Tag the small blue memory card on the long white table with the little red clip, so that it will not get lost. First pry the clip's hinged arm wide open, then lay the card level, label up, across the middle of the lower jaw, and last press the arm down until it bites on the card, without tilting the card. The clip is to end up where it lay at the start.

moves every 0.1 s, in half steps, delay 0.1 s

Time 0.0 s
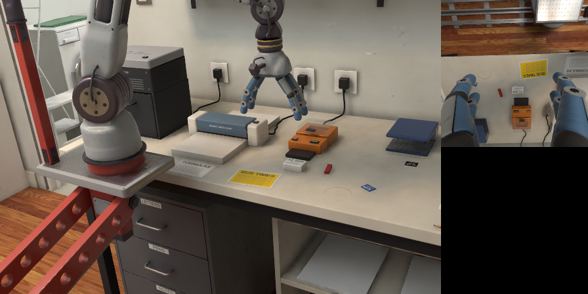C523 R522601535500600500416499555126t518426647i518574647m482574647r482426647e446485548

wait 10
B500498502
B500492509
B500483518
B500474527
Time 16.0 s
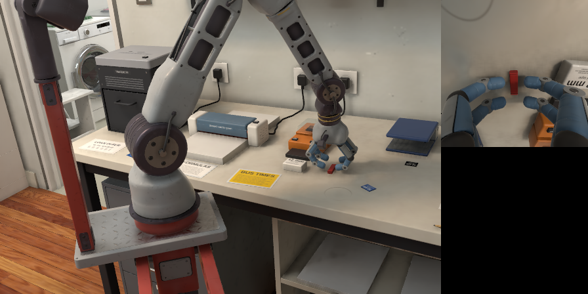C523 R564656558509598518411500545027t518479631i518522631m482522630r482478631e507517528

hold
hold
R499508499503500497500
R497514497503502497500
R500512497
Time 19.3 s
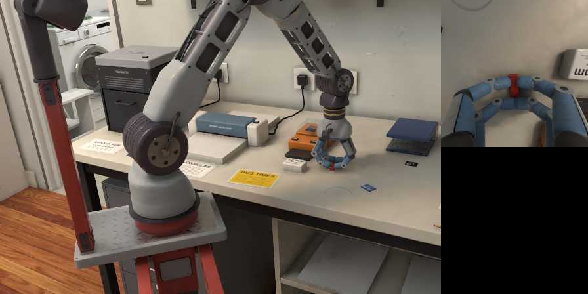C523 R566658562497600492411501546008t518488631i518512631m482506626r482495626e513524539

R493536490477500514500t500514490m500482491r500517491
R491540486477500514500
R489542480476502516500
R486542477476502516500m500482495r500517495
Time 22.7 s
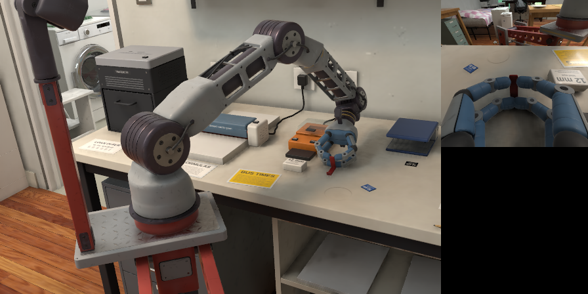C523 R564654559459545420411500546008t518487632i518511631m482506629r482494629e531565565

R500500500t500498500i500503500m500503500r500498500
Rt500496500i500505500m500508501r500492501
Rt500493499i500508499m500511501r500489501
Rm500510501r500490501
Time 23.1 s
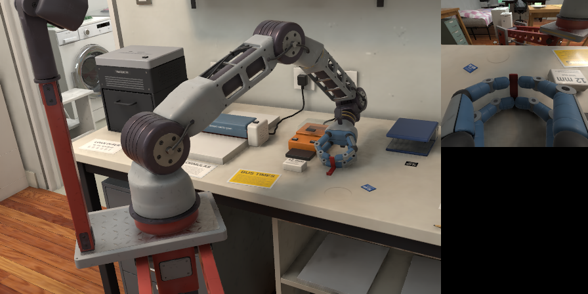C523 R564654558459545420411500546013t518485631i518514631m482509629r482491630e531566565

Rt500498500m500508501r500492501
Rm500506501r500494500
Rm500505501
R501498501
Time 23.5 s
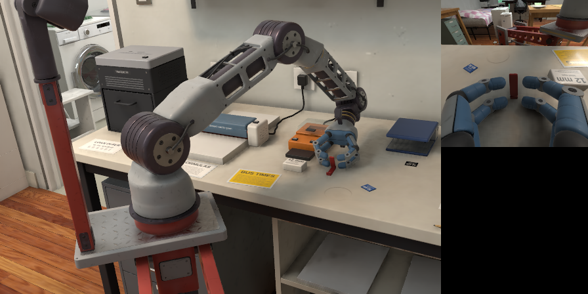C523 R564654559459545420411500546024t518480631i518520630m482519630r482480631e531566565

R504482507510502496500t500496499i500503500m500507500r500497500
R507464513521502490500t500493500i500507500m500508500r500495500
R509448514535504481500t500491500i500508500r500494500
R507446513545506474500t500494500m500503500r500495500
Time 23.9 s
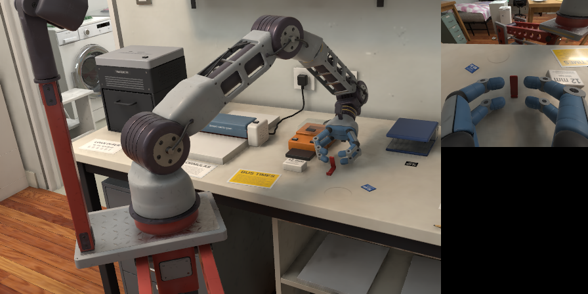C523 R565650560460552424411500547030t518476631i518523630m482526631r482476630e529560564

R507446499552512470500
R507454484552516470500
R512466453548526469500
R518480428542534469500
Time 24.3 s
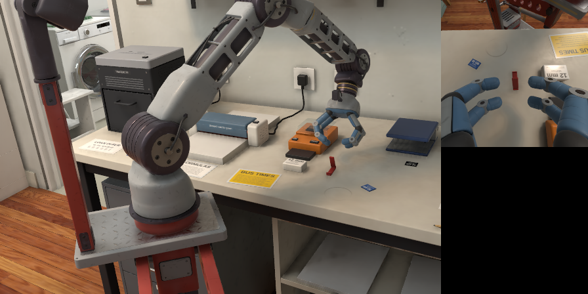C523 R567640560471585455417500555042t518470631i518529630m482529631r482471630e518531545

R525490404537540469500
R528498390532542470500
R528508387527542470500
R525518395522540472500
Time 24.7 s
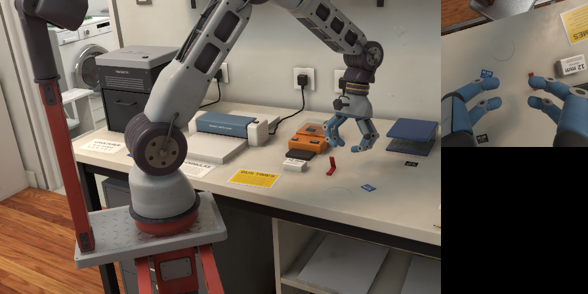C523 R572639543481597483434500575042t518470631i518529630m482529631r482471630e512521528

R518538425513530479500
R512556456507518487500
R506554483
R500538494
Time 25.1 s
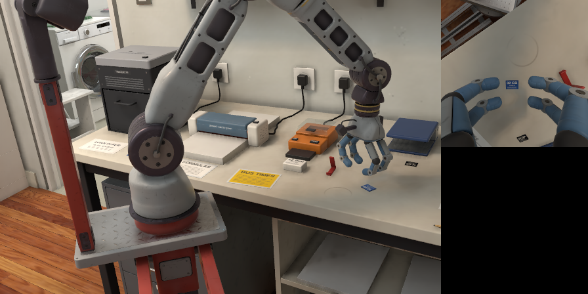C523 R577646526494600498453499588042t518470631i518529630m482529631r482471630e512518517

R499520501
hold
R500500500
hold
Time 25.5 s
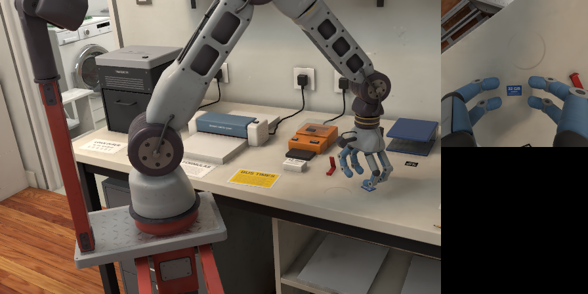C523 R577651526495600498453500588042t518470631i518529630m482529631r482471630e515520517

R500502500
R500512500
R500522500t500503500i500498500m500498500r500502500
R500530500500502500500t500504499i500497499m500497499r500503499
R500532500t500506499i500494498m500494498r500506498
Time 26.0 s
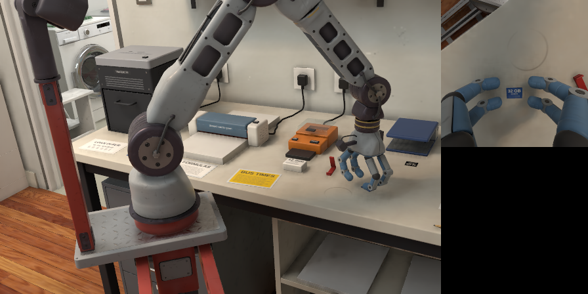C523 R577655526495600498453500588040t518472631i518528630m482528631r482472630e516522517

R500526500t501500500i500499500m500499500r500501500
R501518501i500501501r500499501
Rm500502501
hold
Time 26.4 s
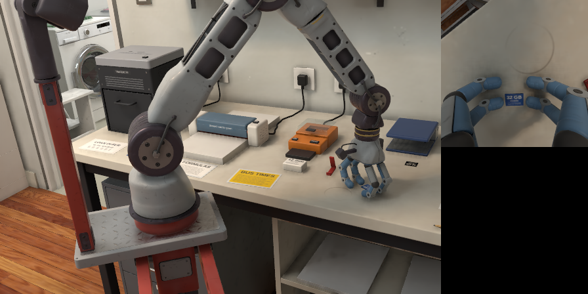C523 R577660526495600498454500589036t519473630i518526630m482526630r482474630e520524518

hold
Rm500502501
Rt499503500i500498500m500499501r500501501
Rt499506500i500495500m500496501r500504501
Rt500505500
R500504500500500500500t500503500i500495500m500495500r500505500
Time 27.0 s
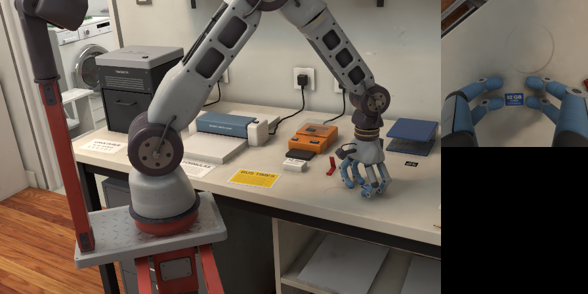C523 R577659526495600498454500589030t518477630i518523630m482524630r482476630e519524518

Rt500502500i500495500m500495500r500505500
Rt500502500
Rt500503500m500501501r500499501
Rt500498500m500499500r500501500
Rt500500499i500497499m500496499r500504499
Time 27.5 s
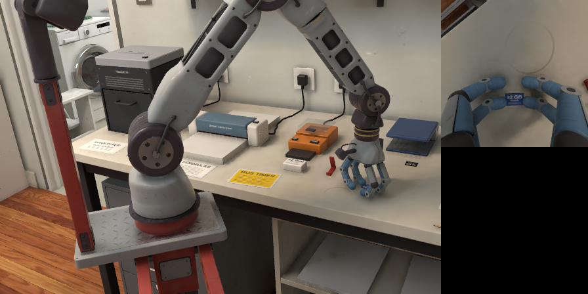C523 R577659526496600498454500589021t518481630i518518630m482521630r482479630e519524518

Rt500501499i500496498m500495498r500505498
Rt500502499i500496498
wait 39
R500500500
R499484499
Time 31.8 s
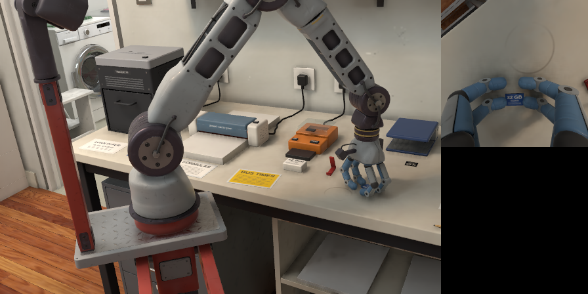C523 R577660526496600498454500589016t518481629i518514628m482521630r482479630e520524518

R497464500500498500500
R487442510500488500500
R473430524500476500500
R454448538500462500500
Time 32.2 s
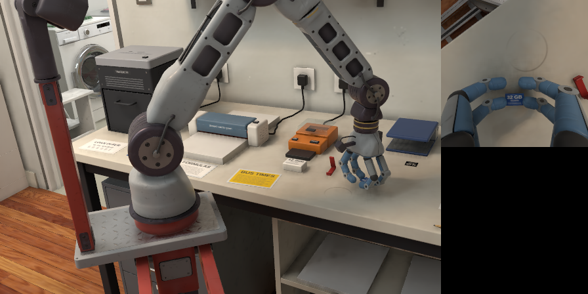C523 R575650527496600498449500586016t518481629i518514628m482521630r482479630e511518518

R439476550500450500500
R434492556499444501500
R438498554500446500500
R455518551500458500500
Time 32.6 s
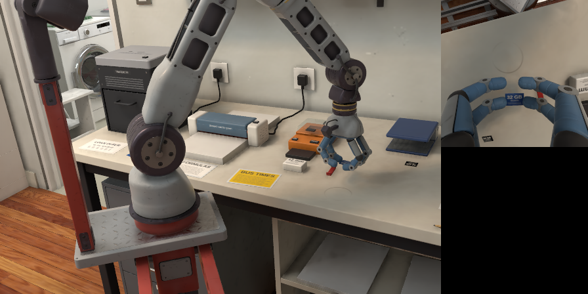C523 R562645538497600496421500561016t518481629i518514628m482521630r482479630e501513523

R476534547500472500500
R492538534501486501500
R502528518
R504516510500500500500
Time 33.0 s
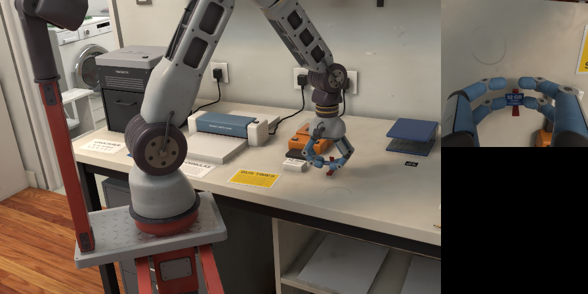C523 R558651546498600496411500546016t518481629i518514628m482521630r482479630e504515528

hold
hold
hold
R503504503500502500500
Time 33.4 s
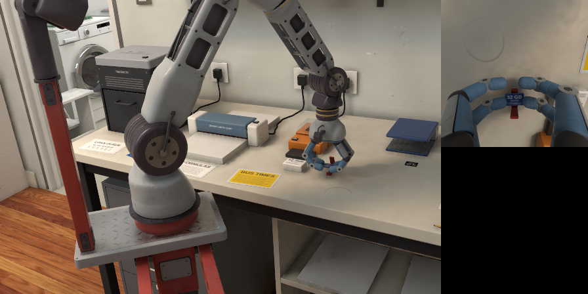C523 R558653547498600496411500546016t518481629i518514628m482521630r482479630e505516528

R504508507500504500500
R506514514500504500500
R507516516500506500500
R506518511
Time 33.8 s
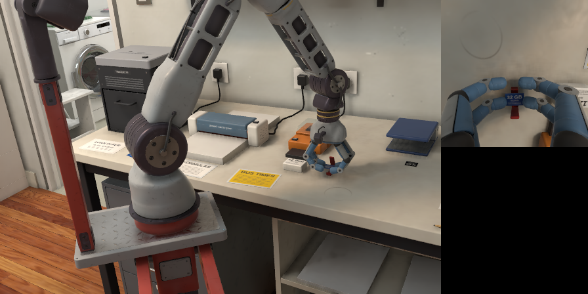C523 R559655549498600496413500549016t518481629i518514628m482521630r482479630e506517529

R503516506
R501514504
R501508501
R500504500t500498500i500503501m500497499r500503499
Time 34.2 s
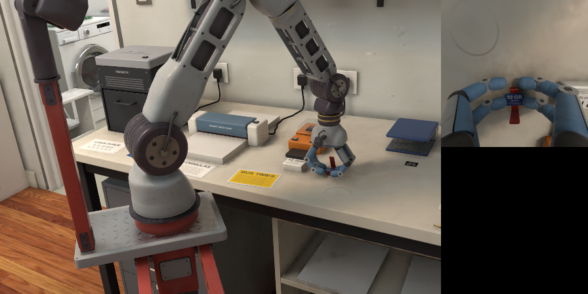C523 R560658550498600495413500550016t518481629i518514628m482521630r482479630e509519531

Rt500495501i500508502m500502500r500498500
Rt500493501i500512502m500505500r500495500
Rt500495501
Rm500504501r500496501
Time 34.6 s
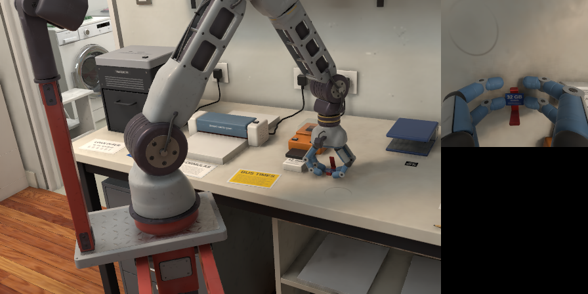C523 R560658550498600496413500550031t518475630i518522630m482524630r482476630e509519531

hold
hold
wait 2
R500488497503498500500t500503500i500498500m500498500r500502500
R497474494504498499500t500506500i500495500m500495500r500505500
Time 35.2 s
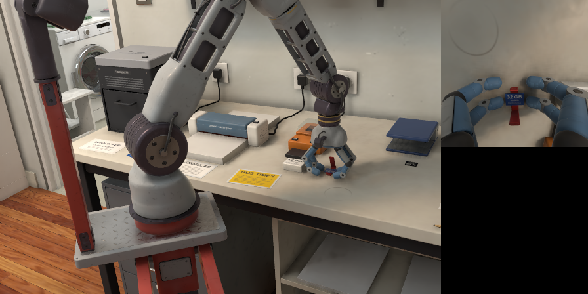C523 R560658550498600496413500550036t518474631i518526630m482526631r482474631e509519531

R494462492508498494500m500495500r500505500
R496460493514498491500i500495500m500495500r500505500
R501460499518498490500i500495500m500495500r500505500
R504468507518500490500t500502500i500495500m500495500r500505500
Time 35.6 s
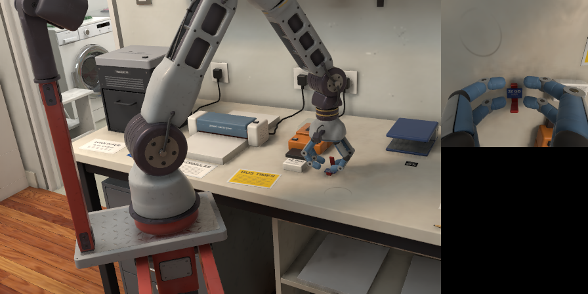C523 R559650549502600504412500548024t518480631i518520630m482520631r482479631e501513525

R507482513511500494500t500502500i500495500m500495500r500505500
R507496516504500499500t500503500i500495500m500495500r500505500
R506502511t500504500i500495500m500495500r500505500
R501502504t500504500i500495500m500495500r500505500
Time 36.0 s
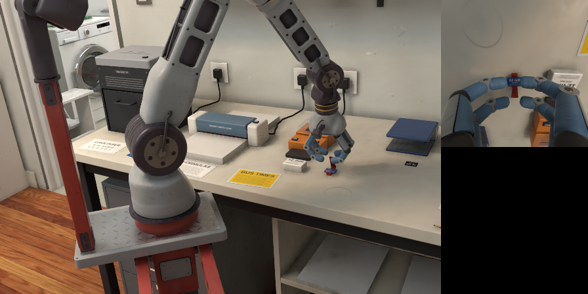C523 R561647552506599511412500548017t518482631i518515630m482515631r482485631e500512524

R501506501t500504500i500495500m500495500r500505500
R500512500t500504500i500495500m500495500r500505500
R500512500t500504500i500495500m500495500r500505500
R500510500t500504500i500495500m500495500r500505500
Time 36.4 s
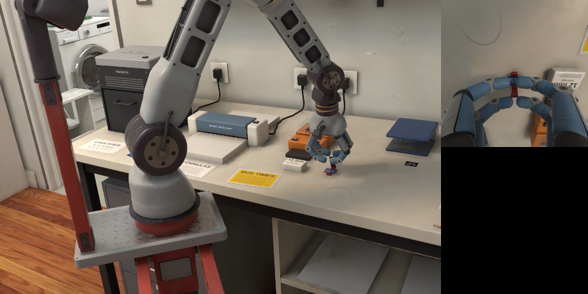C523 R561649552506599511412500548004t518488631i518508631m482509631r482491631e501513525

R499508496t500504500r500504500
R494508492t500505500
R493510487t500505500
R493512487499500501500t500501498i500497498m500496497r500504497
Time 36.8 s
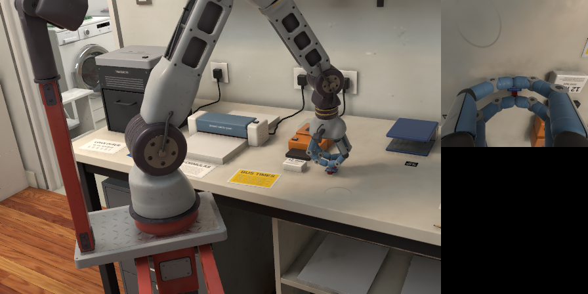C523 R560650551506599511412500548000t518492631i518505631m482507632r482493632e502513525

R494512489494500503500t500502498i500495498m500494497r500506497
R496512490490500504500i500495497m500494497
R496512493487500507500
R497512494487500507500i500496498
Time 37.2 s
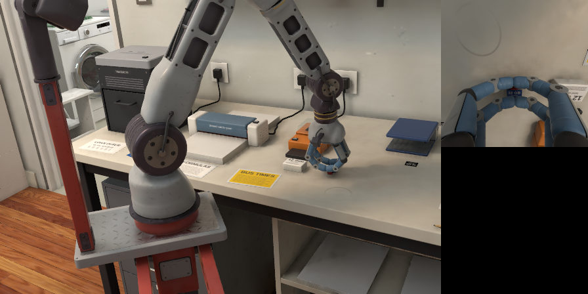C523 R559653549503600506412500548000t518492631i518505631m482506631r482494631e504515526

R499514496487500507500m500495497r500505497
R499512499489500506500r500504497
R500512500m500496497
R500510500t500502498
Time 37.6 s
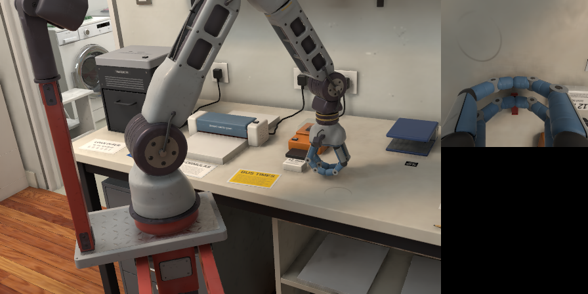C523 R558656548499600498412500548000t518492631i518505631m482506631r482494631e507517529

R499508499i500497498
R499510499r500503498
Rt500501499m500497499r500503499
R500510500
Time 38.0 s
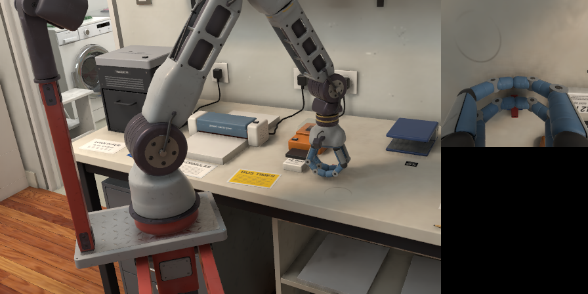C523 R558657548499600498412500548000t518492630i518505631m482506629r482494629e507517529

hold
Rm500497500r500502500
Rm500498500
hold
hold
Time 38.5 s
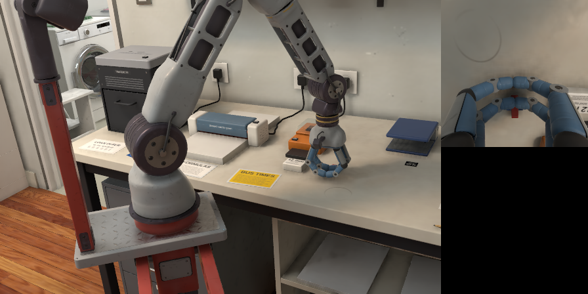C523 R559657548499600498412500548000t518492630i518505630m482506629r482494629e507517529

R499504499t500501499i500498498m500499500r500501500
R499500499t500497499i500503499m500504501r500496501
Rt500492501i500511501m500511502r500488502
R499498501t500498501i500506501m500506502r500493502
R499486501t500497501i500507501m500507502r500493502
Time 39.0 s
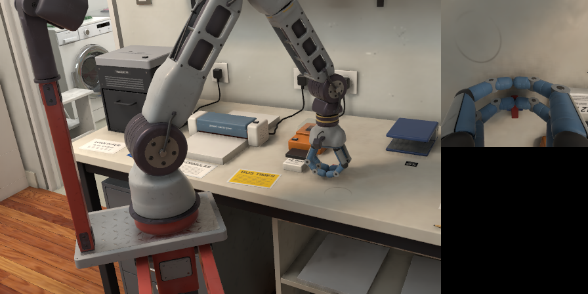C523 R558657547499600498412500548007t518487631i518510630m482511629r482489629e507517529

R500472500t500499500r500496502
R501454501t500495499i500506500m500506500r500494500
R503444506t500492500i500508500m500507500r500493500
R504440507t500490501i500510500m500509500r500491500
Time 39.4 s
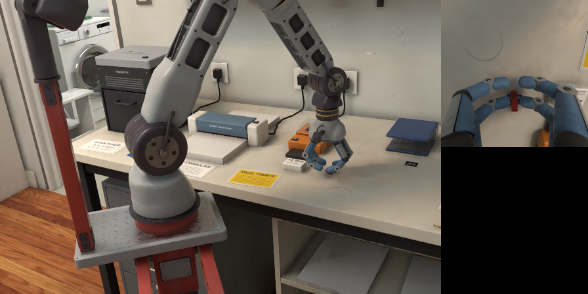C523 R558651548499600498412500548014t518485631i518515631m482517631r482483631e503515527

R503446506t500490500i500511500m500510500r500490500
R501458504t500492501i500509500m500508500r500492500
R501472504
R503486503t500498500i500502500m500501500r500499500
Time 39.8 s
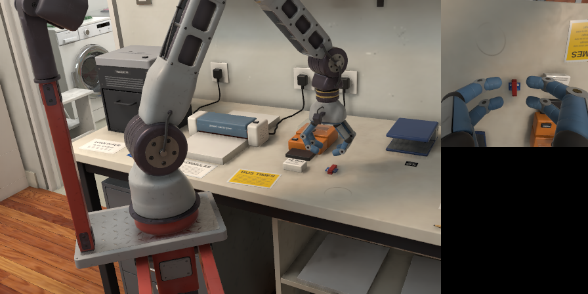C523 R559640549499600498412500548038t518473631i518527631m482527631r482472631e497511525

Rt500500499
R500500500
hold
hold
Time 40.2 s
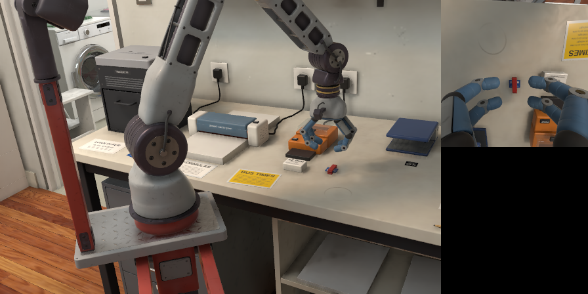C523 R559638549499600498412500548042t518471631i518529631m482529631r482471631e496510525

hold
hold
hold
hold
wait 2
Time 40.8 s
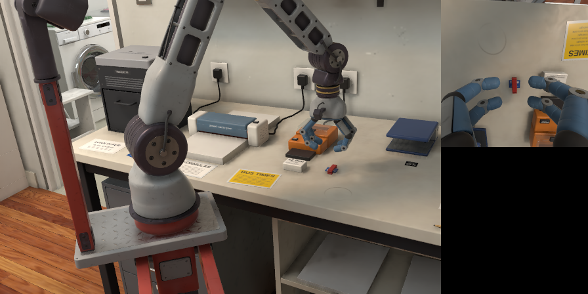C523 R559638549499600498412500548042t518471631i518529631m482529631r482471631e496510525

hold
hold
hold
hold
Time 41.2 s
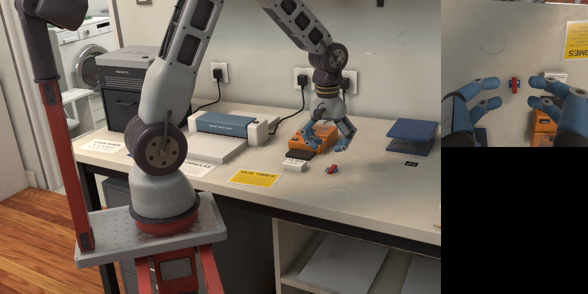C523 R559638549499600498412500548042t518471631i518529631m482529631r482471631e496510525

hold
hold
hold
hold
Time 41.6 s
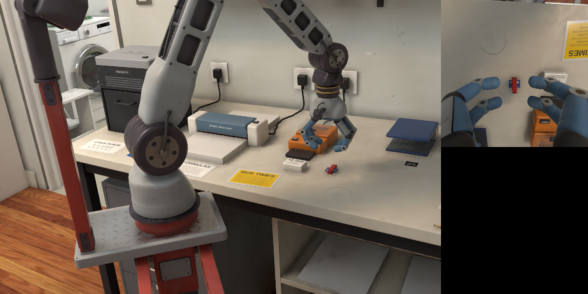C523 R559638549499600498412500548042t518471631i518529631m482529631r482471631e496510525

hold
hold
hold
hold
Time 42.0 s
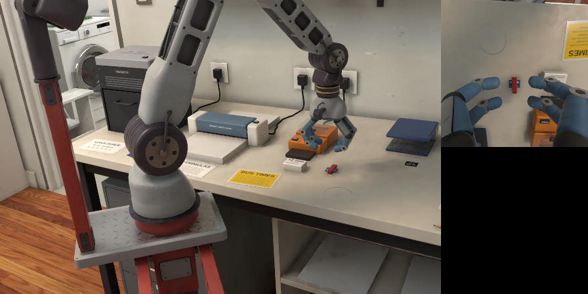C523 R559638549499600498412500548042t518471631i518529631m482529631r482471631e496510525

done
